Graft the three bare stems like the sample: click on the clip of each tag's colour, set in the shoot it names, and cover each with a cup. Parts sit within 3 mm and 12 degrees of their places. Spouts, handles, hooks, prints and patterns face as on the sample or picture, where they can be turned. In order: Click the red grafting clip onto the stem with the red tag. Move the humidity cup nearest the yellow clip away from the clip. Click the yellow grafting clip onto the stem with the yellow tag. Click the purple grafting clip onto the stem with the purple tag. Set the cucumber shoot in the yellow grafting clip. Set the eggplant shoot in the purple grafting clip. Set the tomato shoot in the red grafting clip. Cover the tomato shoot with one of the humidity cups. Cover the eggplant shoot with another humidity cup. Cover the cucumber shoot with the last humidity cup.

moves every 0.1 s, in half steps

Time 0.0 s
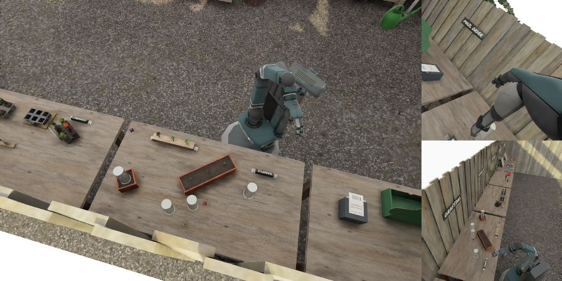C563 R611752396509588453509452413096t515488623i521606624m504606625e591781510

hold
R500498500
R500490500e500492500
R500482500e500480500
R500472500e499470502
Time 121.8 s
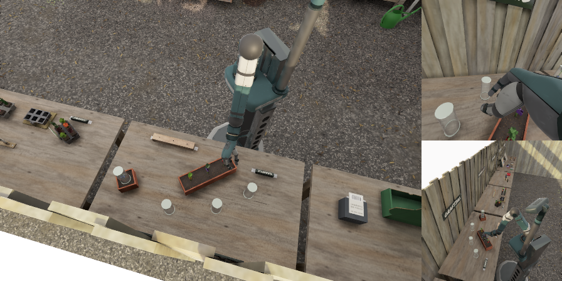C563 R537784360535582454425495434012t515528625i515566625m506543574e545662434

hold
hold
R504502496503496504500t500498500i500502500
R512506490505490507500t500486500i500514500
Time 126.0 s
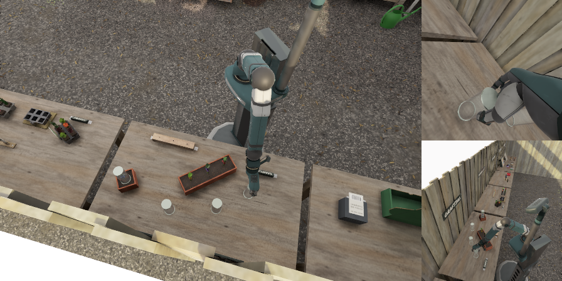C563 R564811338500600500502500400038t515510625i516582625m506544575e558683413

Rt500503500i500495500
Rt500503500i500495500
Rt500503500i500495500
Rt500499500i500499500
Rt500504500i500496500m500500498
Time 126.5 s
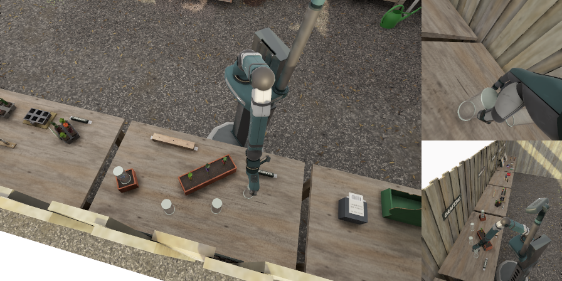C563 R564811338500600500502500400033t515512625i515577625m506544575e558683413

Rt500507499i500495499m500500497
Rm500500497
Rt500508499i500493499m500500497
Rm500500497
Rm500500497
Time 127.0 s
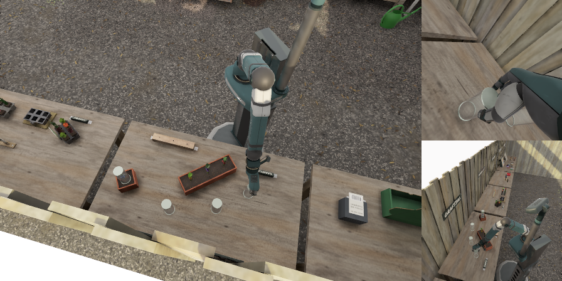C563 R564811338500600500502500400031t515514624i515576625m506544570e558683413

Rm500500497
R500494500
R500484500m500500497
R499466502
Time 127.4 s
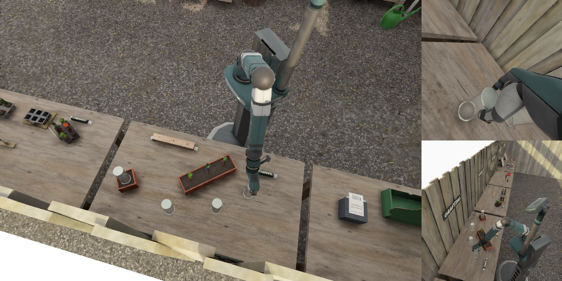C563 R564809338500600500502500400031t515514624i515576625m506544567e558682413

R499446502
R496428504
R490412511500502500500
R482402518500504500500
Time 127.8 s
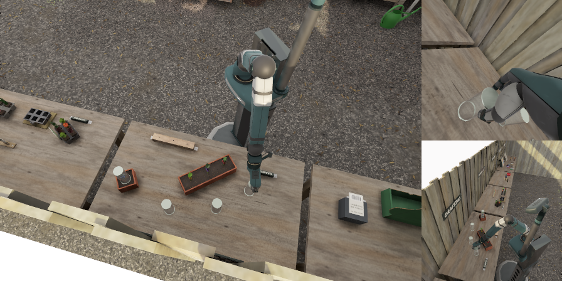C563 R563796339500600500502500400031t515514624i515576625m506544565e557673421

R476400526500506500500
R466406537500506500500
R454416546502508501500
R444428557502512501500
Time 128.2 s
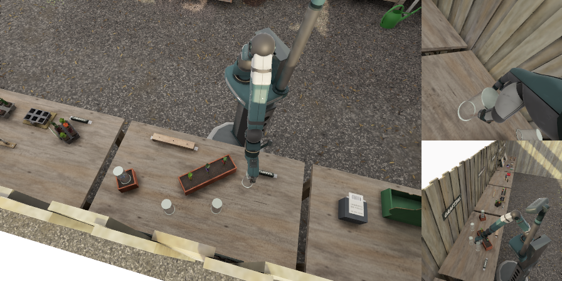C563 R556776346500600499497499400031t515514624i515576625m506544565e555659435

R439442563503514499500
R434452570500516500500
R428460571500518500500
R427466573502518501500
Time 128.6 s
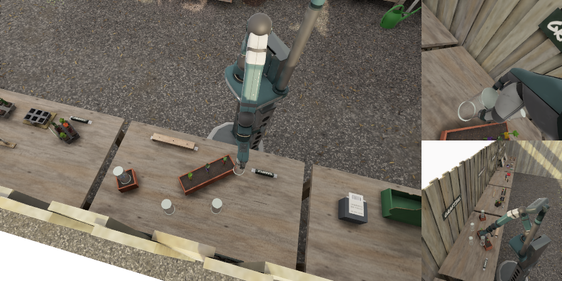C563 R543765360500600499486499401031t515514624i515576625m506544565e552651451

R429472570502518501500
R435480563502516501500
R444488553502514501500
R461500537502510501500
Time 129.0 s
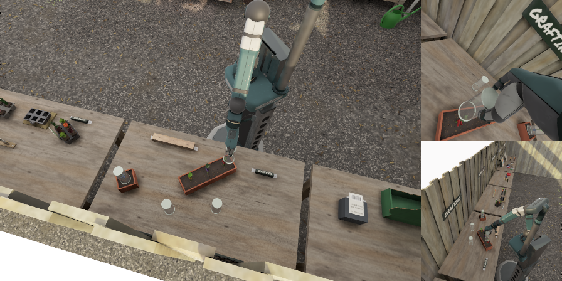C563 R531761373500600500475500403031t515514624i515576625m506544565e551647463

R477508520500506500500
R487510509500504500500t499506499i502492499m500501499
R494508504
hold
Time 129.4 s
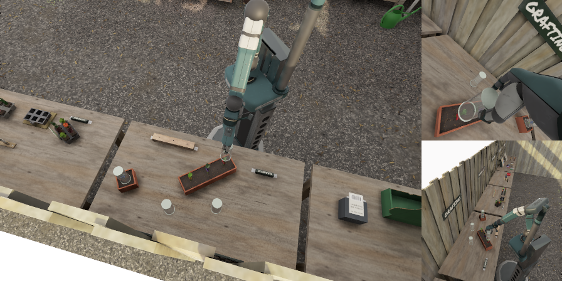C563 R528763376500600500471500404032t514514624i516576625m506545565e550647463

hold
hold
R498512499
R499524497
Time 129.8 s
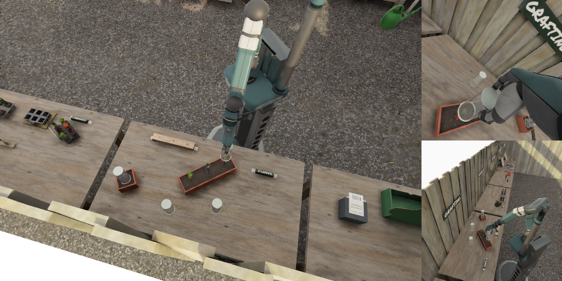C563 R528763376500600500471500404032t514514624i516575625m506545565e550647462

R501542498
R500556500t501507500i500493499
R500568500
R500574500
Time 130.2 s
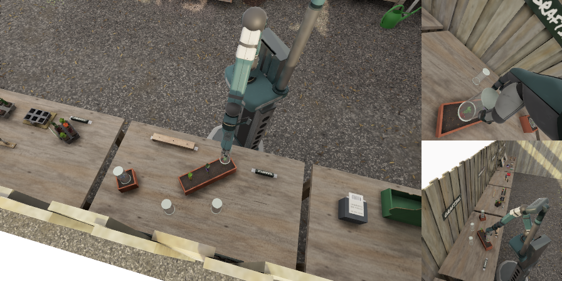C563 R528774375500600500471500404032t514514624i516575625m506545565e547650453

R500574500
R500570500
R500560500
R499550502
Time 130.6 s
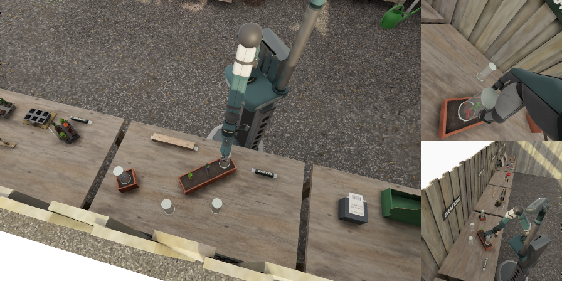C563 R528789375500600500472500404032t514514624i515575625m506545565e543657441

R499534502
R499522502
R500514500
R502510501
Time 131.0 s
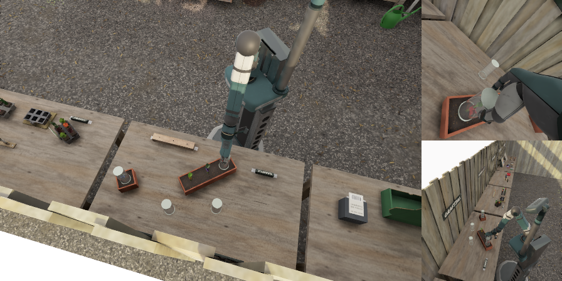C563 R528795375500600500471500404032t514514624i515575625m506545565e542660436

hold
R500502500
Rt502507499
hold
